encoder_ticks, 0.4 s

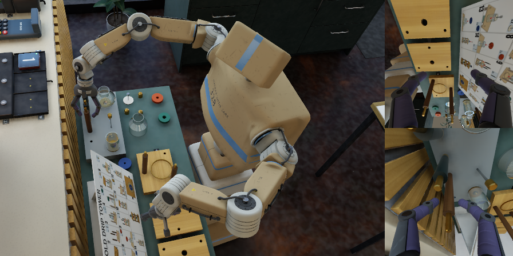R joints 101 23 -128 51 -47 38 -27, 562 -271 130, 13 32 -94, -93 37 0, 38, tips 0 -28 146, 0 27 147. L joints 117 38 -122 100 -62 23 -34, 412 263 178, -2 -17 -98, 99 -11 0, 90, tips 0 53 146, 0 -53 146. Torso joints 463. Base. Camera 614 665 1436, -29 -47 -83, -93 35 13
3197,2313,595,2633,1515,2481,1745,38,0,-28,146,0,27,147,3385,2477,656,3185,1341,2307,1661,90,0,53,146,0,-53,146,463,0,0,2048

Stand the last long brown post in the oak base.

3194,2312,596,2632,1516,2480,1746,22,0,-19,146,0,18,147,3385,2477,656,3185,1341,2307,1661,90,0,53,146,0,-53,146,463,0,0,2048
